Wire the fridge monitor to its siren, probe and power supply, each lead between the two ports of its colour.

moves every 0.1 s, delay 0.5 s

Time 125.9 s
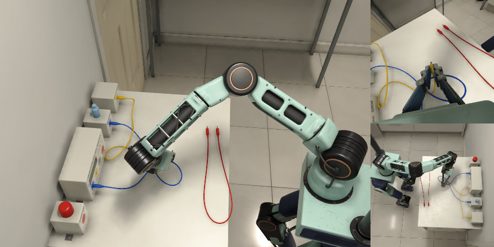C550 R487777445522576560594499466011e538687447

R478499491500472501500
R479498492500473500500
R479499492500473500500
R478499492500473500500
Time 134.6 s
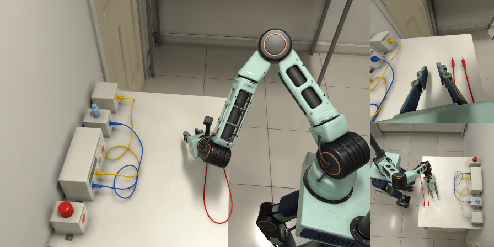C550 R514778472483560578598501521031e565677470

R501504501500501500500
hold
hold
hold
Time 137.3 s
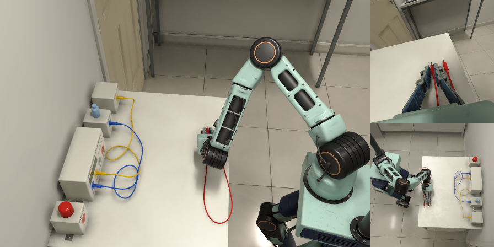C550 R524791483498557582600500502011e562688475

R500493498500498500500
R499484496500495500500
R494472488500490500500
R486468479500485500500
R474475467500482500500
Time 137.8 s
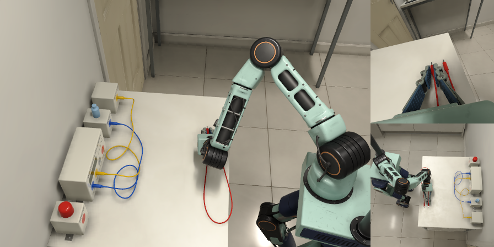C550 R524791483498557582600500502010e562688475

R465490458500482500500
R458497452500481500500
R457499450500481500500
R458499451500481501500
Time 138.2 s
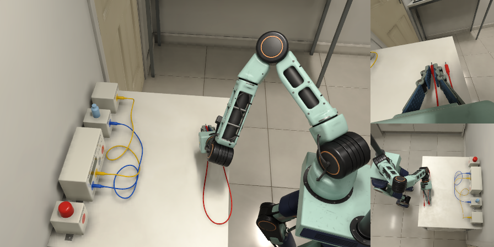C550 R522782479489557581599500514010e565682474

R459499452500481501500
R459499452499480500500
R459499452499481500500e485507488
R459499452500481500500e485518496
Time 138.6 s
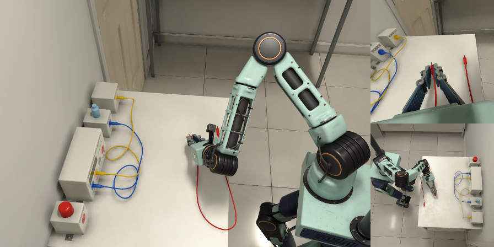C550 R507778461468557575592499540010e560677467

R459499452500481501500e486518496
R459498453500481501500e487510490
R460498452500481500500
R460499452499481500500
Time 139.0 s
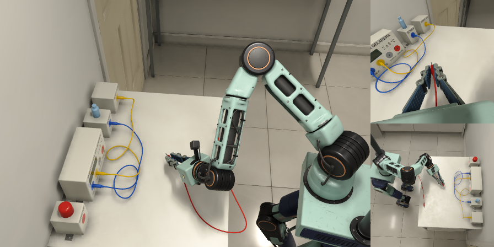C550 R489777440448557563577500564010e551679458

R460499453499480501500
R460498453499480501500
R460499454500481500500
R464502463500483500500
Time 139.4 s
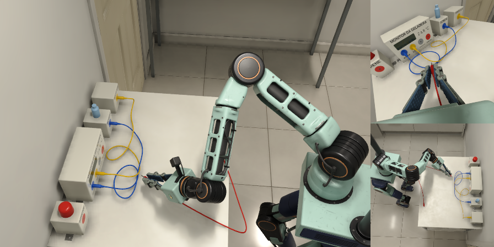C550 R469777416431557544553499585010e542686452

R468506473499484501500e494515501
R474509486499488501500e497516508
R478510497499491500500
R482507502
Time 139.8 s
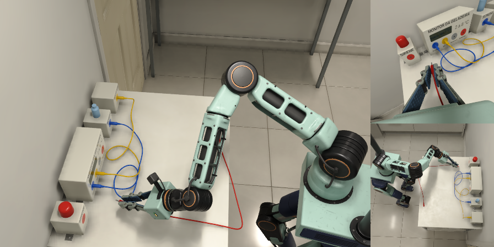C550 R454776398422557526531500595010e539687448

R487503504500498500500
R493501502
hold
hold
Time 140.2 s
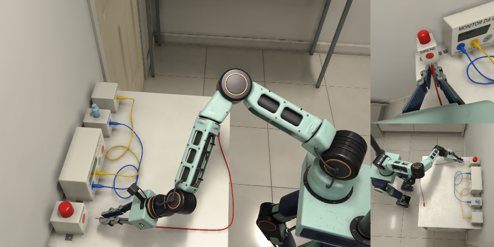C550 R440780387419558508510500600010e535694446

hold
hold
hold
hold
